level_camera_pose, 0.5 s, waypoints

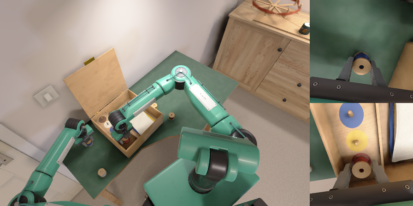R -185 925 410, 0 100 0, 66 0 75, 47. L -416 993 420, 0 100 0, 66 0 75, 36. Base. Camera 1019, -2 82 58, 100 2 0
R454731352500600500566500575047 L396748355500600500566500575036 B500500500

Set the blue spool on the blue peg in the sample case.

R454723353501600500565500576047 L396748355500600500566500575031
